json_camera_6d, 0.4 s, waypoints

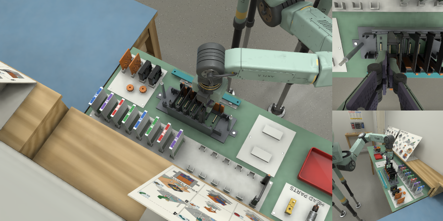R 129 -21 1097, 9 39 92, -85 -44 27, 1. Base. Camera 1146, -9 -39 -92
{"arm": {"position": [0.129, -0.021, 1.097], "rotation": [-0.512, 0.807, -0.294, -0.854, -0.443, 0.274], "gripper": 0.001}, "base": [0.000, 0.000, 0.000]}

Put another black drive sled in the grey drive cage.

{"arm": {"position": [0.132, -0.007, 1.133], "rotation": [-0.512, 0.807, -0.294, -0.854, -0.443, 0.273], "gripper": 0.000}, "base": [0.000, 0.000, 0.000]}
